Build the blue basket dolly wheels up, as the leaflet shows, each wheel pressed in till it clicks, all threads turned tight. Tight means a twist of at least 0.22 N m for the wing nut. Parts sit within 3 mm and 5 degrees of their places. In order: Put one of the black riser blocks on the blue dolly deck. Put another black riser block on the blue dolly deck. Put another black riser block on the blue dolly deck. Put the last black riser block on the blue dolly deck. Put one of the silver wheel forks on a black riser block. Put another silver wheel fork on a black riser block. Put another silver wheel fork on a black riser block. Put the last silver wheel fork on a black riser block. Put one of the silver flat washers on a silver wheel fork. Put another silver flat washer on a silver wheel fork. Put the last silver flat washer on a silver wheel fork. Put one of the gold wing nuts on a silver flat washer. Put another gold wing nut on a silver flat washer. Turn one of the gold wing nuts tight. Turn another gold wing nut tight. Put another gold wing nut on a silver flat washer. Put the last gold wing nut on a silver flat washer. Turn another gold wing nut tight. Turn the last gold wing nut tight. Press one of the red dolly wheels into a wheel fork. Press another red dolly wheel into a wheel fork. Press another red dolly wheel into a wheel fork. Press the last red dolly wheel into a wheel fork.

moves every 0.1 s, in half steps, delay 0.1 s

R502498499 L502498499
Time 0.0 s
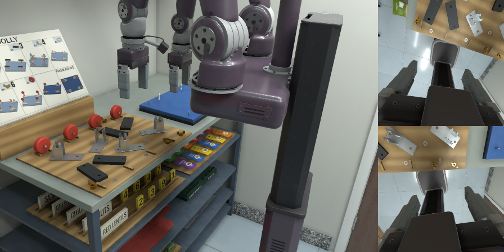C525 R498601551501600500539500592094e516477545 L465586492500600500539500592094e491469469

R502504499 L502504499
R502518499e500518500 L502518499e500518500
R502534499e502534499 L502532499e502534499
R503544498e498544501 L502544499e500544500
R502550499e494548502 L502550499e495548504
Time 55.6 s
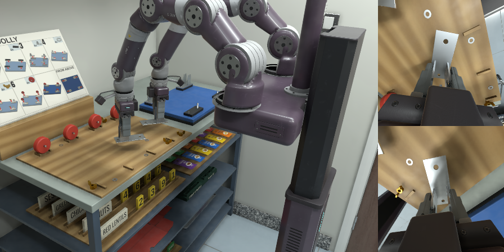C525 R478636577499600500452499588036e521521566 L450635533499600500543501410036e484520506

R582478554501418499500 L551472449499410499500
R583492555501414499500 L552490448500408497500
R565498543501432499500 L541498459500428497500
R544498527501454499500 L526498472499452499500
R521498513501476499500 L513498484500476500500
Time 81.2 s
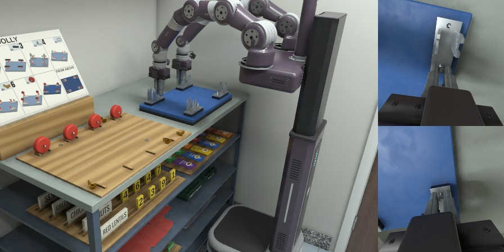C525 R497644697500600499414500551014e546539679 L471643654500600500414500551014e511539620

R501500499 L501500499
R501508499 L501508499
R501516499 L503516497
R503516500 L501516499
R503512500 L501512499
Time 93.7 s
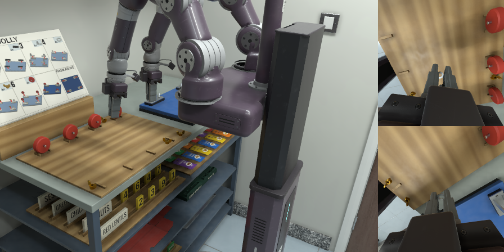C525 R471628591500600500443500582014e507511580 L441627544490599493443500582014e474511522

B491459500
B490452500
B488447501
B487443501
B486439501
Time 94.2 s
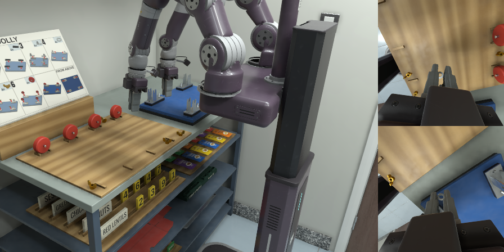C525 R490628612500600500443500582014e526511600 L460627565490599493443500582014e493511542

B486435501
B486434500
B486433500
B485433501
B486436501
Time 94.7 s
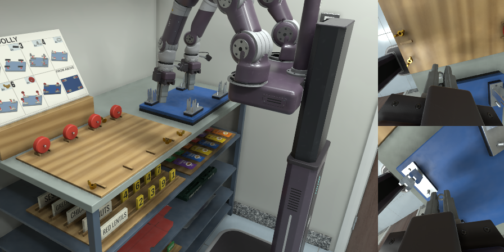C525 R516628639500600500443500582014e551512627 L486627592490599493443500582014e518511569

B486439501
B487443501
B488447501
B490453500
B491460500
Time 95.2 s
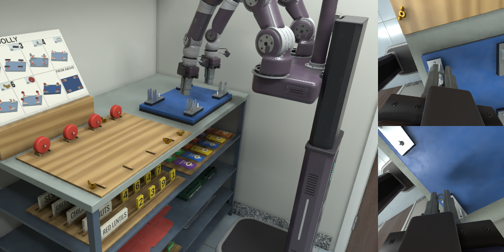C525 R535628660500600500443500582014e572512650 L506627613490599493443500582014e539511592

B493468500
B495476501
B497484501
B498492500
hold
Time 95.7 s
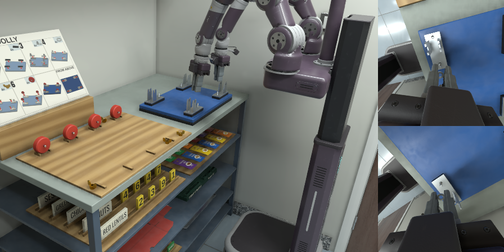C525 R545628671500600500442500582014e580512659 L515627624490599493443500582014e548511601

hold
hold
hold
hold
R504508499 L506508503
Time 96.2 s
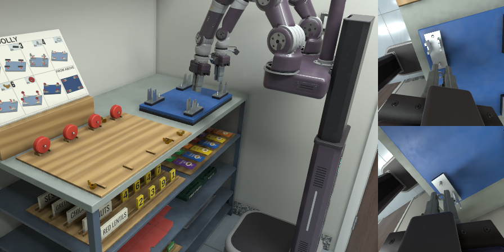C525 R545628671500600500442500582014e580512659 L515627624490599493443500582014e548511601

R503520497 L506520503
R501538496 L504538501
R500548497 L501548501
R501540499 L501540501
R503526500 L503526500
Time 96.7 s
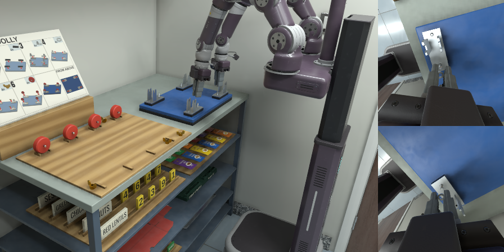C525 R545638670500600500442500582014e577519660 L516637625490599493443501582014e545519604

R504512499 L504512499
hold
hold
hold
hold
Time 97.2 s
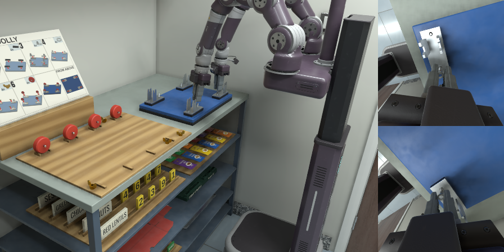C525 R545640670500600500442500582014e576520660 L516639624490599493443500582014e545520605

hold
hold
R501498499 L499498499
hold
hold
R500498500
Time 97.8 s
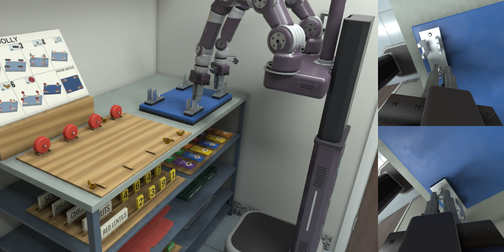C525 R545640670500600500442500582014e576520660 L516639624490599493443500582014e545520605

hold
R501502499 L501502499
R501508499 L501508499
R501510499 L501512499
R501510499 L501510499
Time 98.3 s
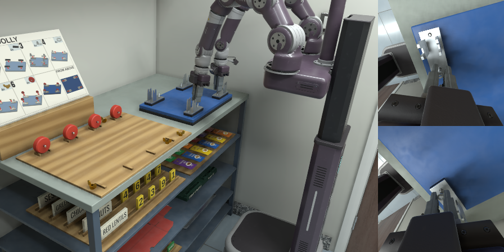C525 R545642670500600500442500582014e575522660 L516641624490599493443500582014e544522605

R501510499500490500500 L503510497500490500500
R501508499500472500500 L504508496500472500500
R501506499500454500500 L504506496500454500500
R501504499500440500500 L504504496500440500500
R501500499500450500500 L504500496500450500500
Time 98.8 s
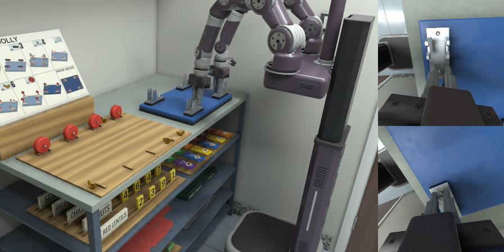C525 R545644671500600500417500555014e574524661 L516643624494599489417501555014e543525606

R500498500501476501500 L503498497501476501500
hold
R501498499500500500500
hold
hold
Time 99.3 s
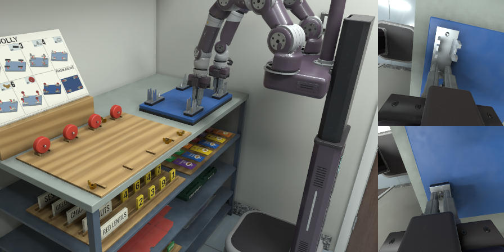C525 R545644671500600500413500550014e574524661 L517643624494599490414500550014e544525606

R501502499 L501502499
R501504499 L501504499
hold
hold
hold
R501506499 L501506499
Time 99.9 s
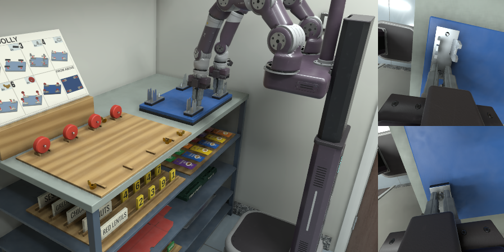C525 R545645671500600500413500550014e574524661 L516644624494599490414500550014e543525606

R501514499 L501514499
R501514499 L501514499
R501510499 L501510499
hold
hold
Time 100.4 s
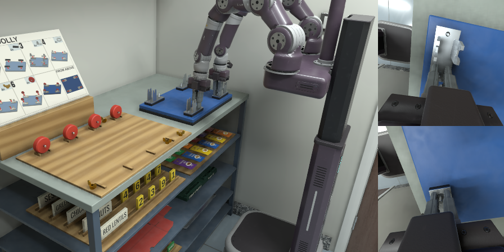C525 R545648671500600500413500550014e573527661 L516647624494599490414500550014e543528606

hold
hold
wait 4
R501498499500500500512 L501498499500500500512
hold
hold
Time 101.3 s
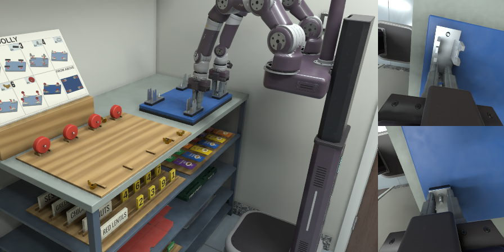C525 R545648671500600500413500550026e573527661 L516647624494599490414500550014e543528606

hold
hold
hold
L501494499
L501478499
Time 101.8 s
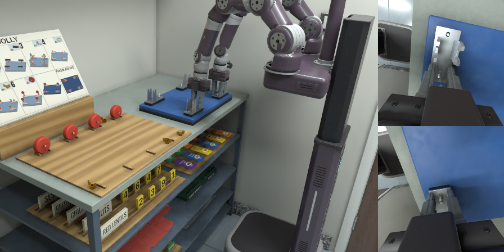C525 R545648671500600500413500550026e573527661 L516646624494599490414500550026e543528606

R501494499 L500456500
R501480499 L499428501500504500500
R501458499 L487418510501516501500
R504432496 L463438525504544504500
R504418484500508500500 L439464541504568507497
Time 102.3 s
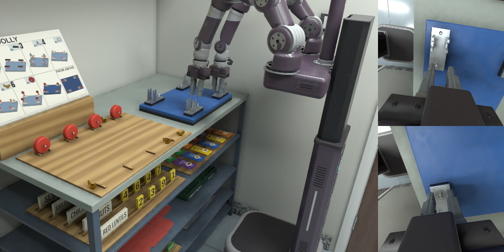C525 R545639670500600500413500550026e576520660 L512630627491599493423497564026e546516603

R505434453500524500500 L429484548504578510500
R506460424499540499504 L426496550503582514500
R508482405499550499500 L425498549501582518500
R509494398499554499500 L426498548500580520500
R509498398499554499500 L428498549498580521500
